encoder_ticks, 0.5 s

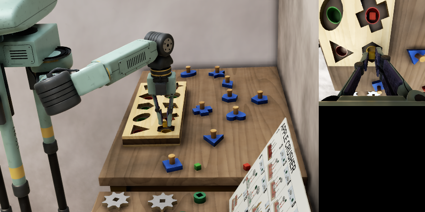R joints 72 105 -74 128 -69 93 -35, 579 -31 75, 0 0 -100, 100 6 0, 16. Torso joints 591. Base. Camera 830 -1421 751, -17 90 -41, 99 15 -8
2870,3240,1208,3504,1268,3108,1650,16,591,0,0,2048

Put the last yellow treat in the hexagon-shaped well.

2871,3229,1185,3516,1246,3095,1654,12,591,0,0,2048
